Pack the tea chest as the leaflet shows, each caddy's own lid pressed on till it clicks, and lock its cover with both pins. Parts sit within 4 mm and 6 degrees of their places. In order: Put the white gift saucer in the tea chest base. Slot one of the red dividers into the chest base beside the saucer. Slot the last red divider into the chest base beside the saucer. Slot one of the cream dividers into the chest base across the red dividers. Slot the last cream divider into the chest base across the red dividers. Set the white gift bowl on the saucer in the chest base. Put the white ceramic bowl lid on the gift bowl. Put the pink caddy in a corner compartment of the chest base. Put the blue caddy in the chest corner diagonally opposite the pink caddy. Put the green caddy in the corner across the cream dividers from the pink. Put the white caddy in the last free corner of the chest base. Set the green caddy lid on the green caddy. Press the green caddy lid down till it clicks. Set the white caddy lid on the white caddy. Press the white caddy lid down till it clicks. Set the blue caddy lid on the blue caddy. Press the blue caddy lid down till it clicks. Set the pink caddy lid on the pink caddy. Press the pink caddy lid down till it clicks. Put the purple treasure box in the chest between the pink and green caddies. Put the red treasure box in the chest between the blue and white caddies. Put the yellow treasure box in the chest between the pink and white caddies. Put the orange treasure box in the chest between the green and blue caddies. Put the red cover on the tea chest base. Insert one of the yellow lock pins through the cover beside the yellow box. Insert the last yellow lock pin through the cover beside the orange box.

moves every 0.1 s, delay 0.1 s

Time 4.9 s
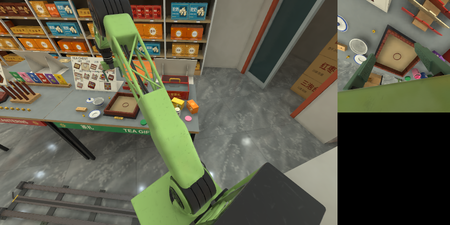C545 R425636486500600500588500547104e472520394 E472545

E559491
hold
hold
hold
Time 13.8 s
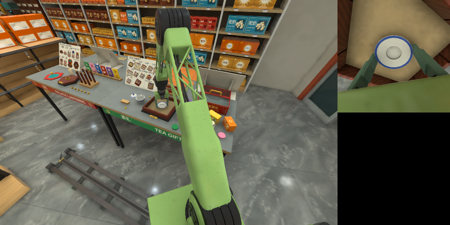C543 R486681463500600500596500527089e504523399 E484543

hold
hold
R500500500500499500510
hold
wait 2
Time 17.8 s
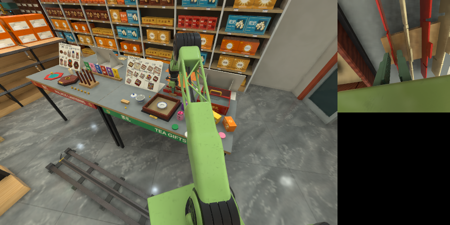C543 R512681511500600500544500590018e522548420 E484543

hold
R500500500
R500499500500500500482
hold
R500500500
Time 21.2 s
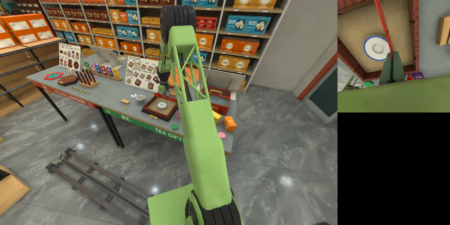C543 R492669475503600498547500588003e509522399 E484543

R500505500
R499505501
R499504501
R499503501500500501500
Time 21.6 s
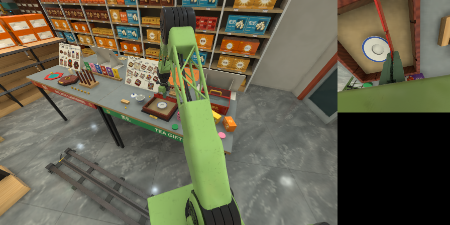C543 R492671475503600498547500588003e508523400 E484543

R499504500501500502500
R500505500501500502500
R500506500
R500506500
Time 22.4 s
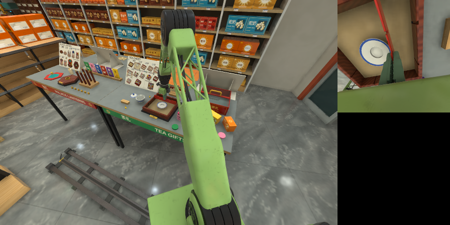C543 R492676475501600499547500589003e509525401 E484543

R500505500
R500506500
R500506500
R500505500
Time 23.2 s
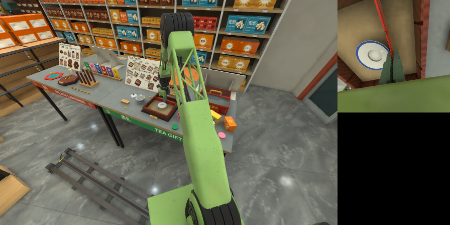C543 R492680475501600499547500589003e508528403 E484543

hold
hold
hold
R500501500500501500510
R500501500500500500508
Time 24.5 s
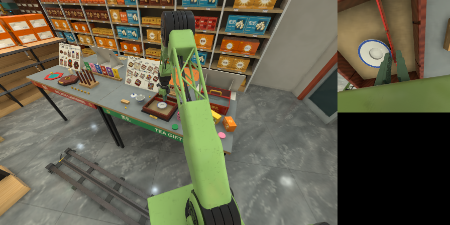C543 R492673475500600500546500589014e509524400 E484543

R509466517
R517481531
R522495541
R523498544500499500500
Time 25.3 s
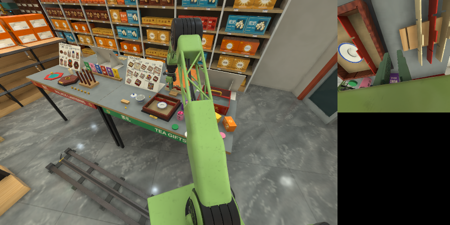C543 R508663505500600499545501589018e521535411 E484543

R524501545
R523501543
R520508537500499500500
R516514528
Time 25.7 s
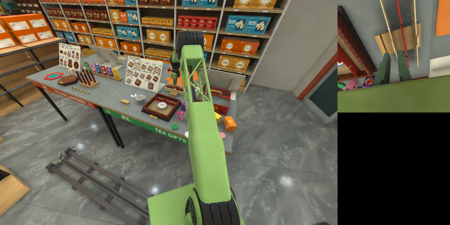C543 R518665525500600499544501590018e526549421 E484543

R508515516
R503513506
R500507500
hold
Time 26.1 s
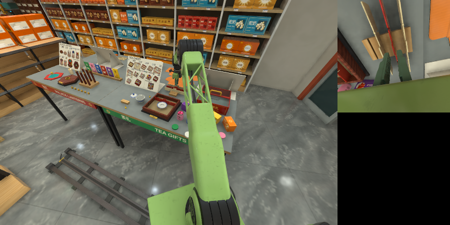C543 R520670527500600499544501590018e528555424 E484543

hold
hold
hold
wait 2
R500507500501500500500
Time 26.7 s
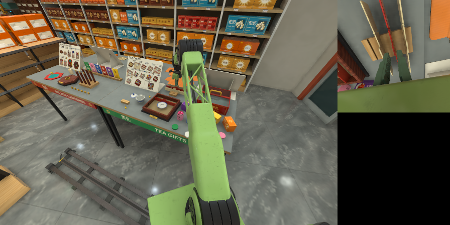C543 R520670527500600499544501590018e528555424 E484543

R500515501
R500522501
R500524501
R500519500
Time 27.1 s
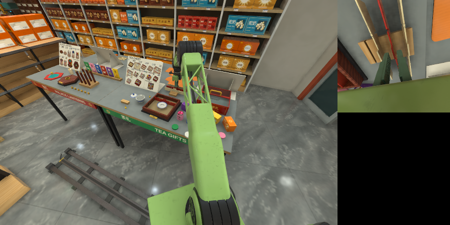C543 R520678528500600500544500590018e528559426 E484543

R500512499
R500506500
R500502500
hold
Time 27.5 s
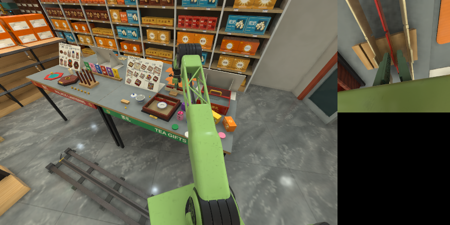C543 R520681528500600500544500590018e527561427 E484543

R500499500500500500482
hold
hold
hold
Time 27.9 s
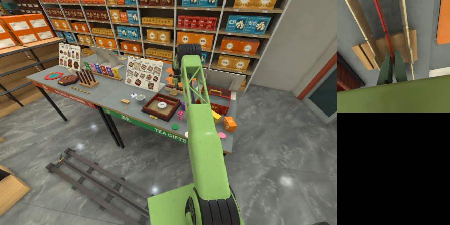C543 R520681528500600500544500590004e527561427 E484543

hold
hold
hold
hold
R500492500
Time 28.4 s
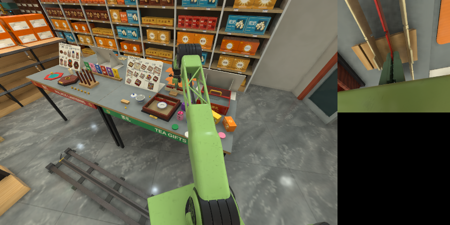C543 R520681528500600500544500590003e527561427 E484543

R500482499
R498468495
R494462489500500499500
R486471475
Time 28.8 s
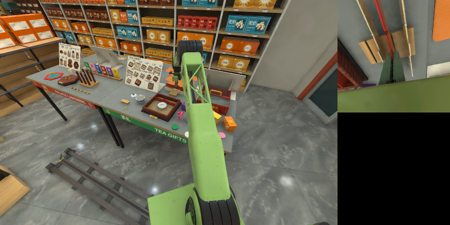C543 R518670525500600501544499590003e527553423 E484543

R479487461
R476496454
R476495453499501499500
R476496454
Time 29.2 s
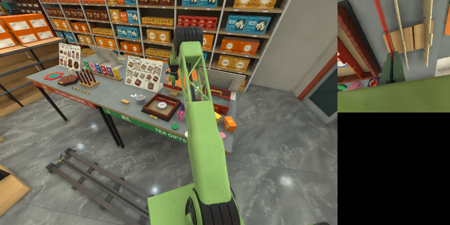C543 R509666507501600501544499590003e521537413 E484543

R475496454
R476496453
R476496453499501500500
R476496454
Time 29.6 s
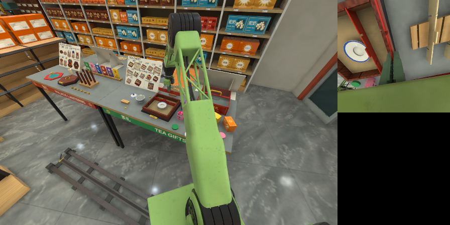C543 R499664488502600500545499589003e514525402 E484543

R475496454
R476497454499500499500
R476496454
R476496454
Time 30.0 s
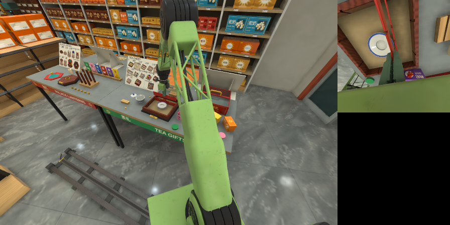C543 R489663468503600500546499589003e507515392 E484543

R477498455499501500500
R481506464
R487515475
R493518488499500500500
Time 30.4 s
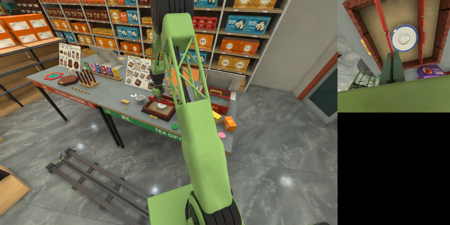C543 R481665452503600499546499589003e501511385 E484543

R498514497
R501508500
hold
hold
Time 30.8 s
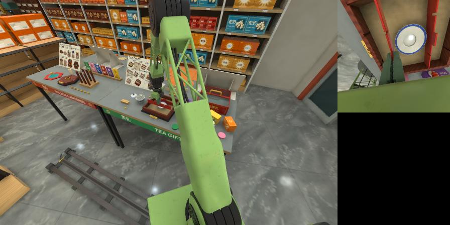C543 R480669451503600499546500589003e500513387 E484543

hold
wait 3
R500501500
R499503501
R499504501499500499500
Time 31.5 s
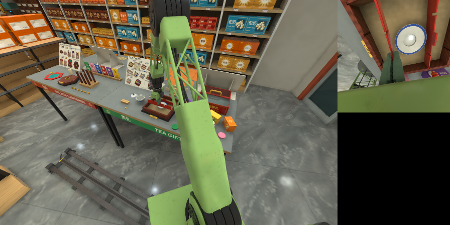C543 R480670451503600499546500589003e500513388 E484543

R499505501
R499504501500500500500
R499503501501500501500
R499503500501500502500
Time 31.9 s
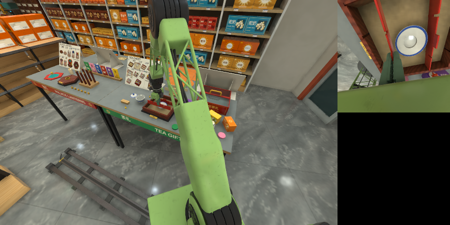C543 R480671452503600498546500589003e500514389 E484543

R500505500501500502500
R500506500501500502500
R500506500
R500505500
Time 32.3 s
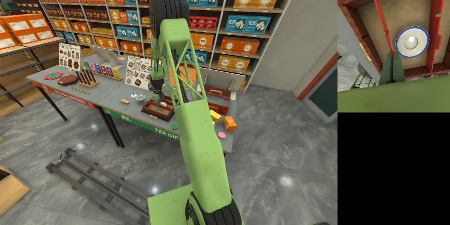C543 R480673452501600500546500589003e500515390 E484543

R500505500
R500505500
R500506500
R500506500
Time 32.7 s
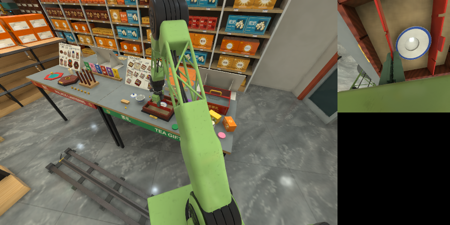C543 R480676452501600500546500589003e500516391 E484543

R500505500
R500505500
R500505500
R500505500
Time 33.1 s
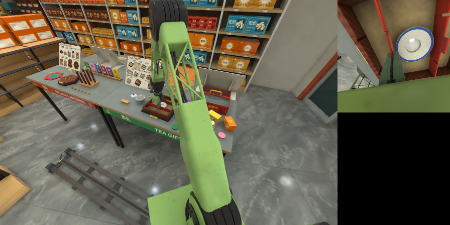C543 R480678452501600500546500589003e499518392 E484543

R500505500
R500505500
R500504500
hold
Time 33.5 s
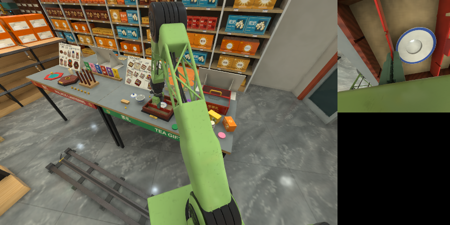C543 R480680452501600500546500589003e499519393 E484543

R500501500
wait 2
R500501500500500500510
R500501500500500500508
R500500500
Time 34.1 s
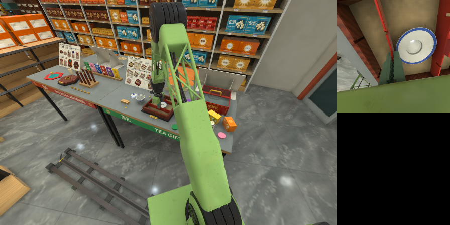C543 R480680452500600500546500589015e499519393 E484543

hold
hold
hold
R500492500
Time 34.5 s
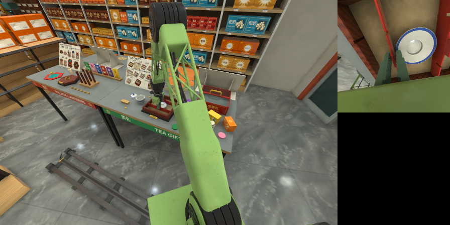C543 R480680452500600500546500589014e499519393 E484543

R500481500
R501465501
R503457505500500500504
R511467520
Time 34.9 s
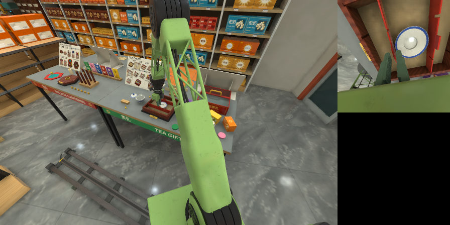C543 R480667453500600500546500589016e502512387 E484543

R519484536
R524498547
R526499547500499500500
R526500547
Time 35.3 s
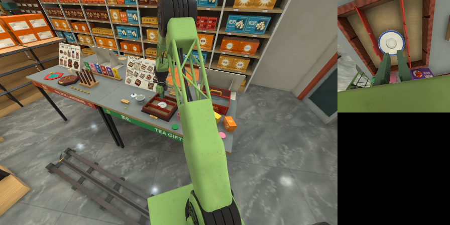C543 R489663470500600499546500589018e509516393 E484543

R526501547
R525501548
R525501548501499500500
R526500547
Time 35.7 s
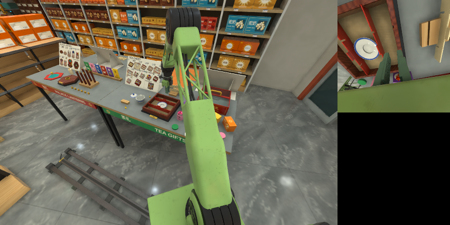C543 R500663490500600499545500589018e516526403 E484543

R525500547
R525501547
R525502546500499500500
R522507540
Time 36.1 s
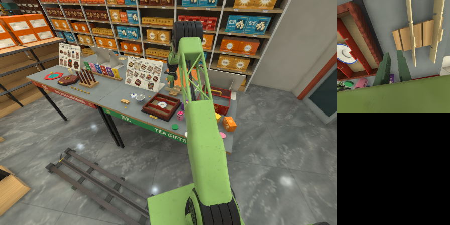C543 R511663510500600499544501590018e523538414 E484543

R517513532
R509516518
R504513507
R500508501
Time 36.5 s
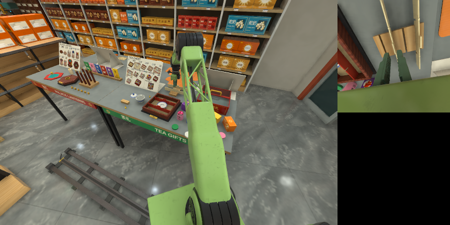C543 R516669519500600499544501590018e525548420 E484543

hold
hold
hold
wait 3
R500507500
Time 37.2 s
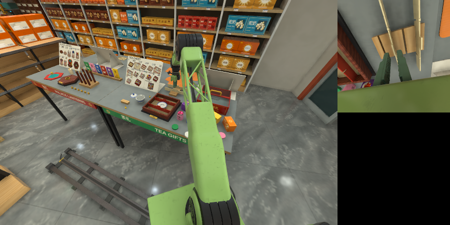C543 R516670519500600500544500590018e525548420 E484543

R499515500501499500500
R499523501
R499523500
R500520500
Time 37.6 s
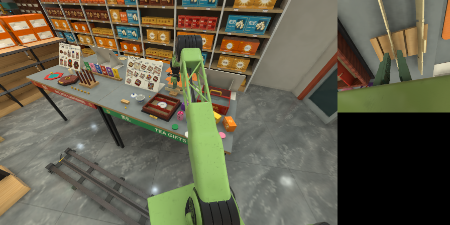C543 R515676520500600501543500590018e525552423 E484543

R500512500
R500505500
R500502500
hold
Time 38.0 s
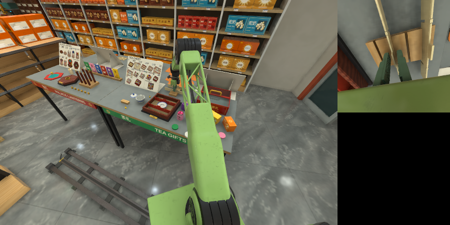C543 R515681519500600500543500590018e525554423 E484543

R500500500500500500482
hold
hold
hold
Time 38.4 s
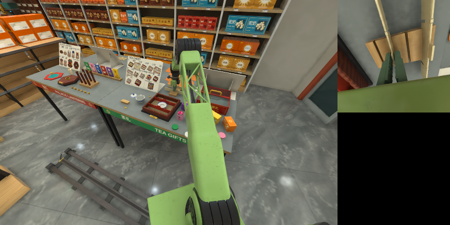C543 R515681519500600501543499590004e525554423 E484543

hold
hold
hold
hold
R500491500
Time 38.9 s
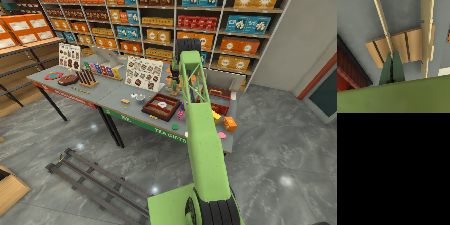C543 R515681519500600501543499590003e525554423 E484543

R500481500500499500500
R499472499500493500500
R497472496499487500500
R490480487499483499500
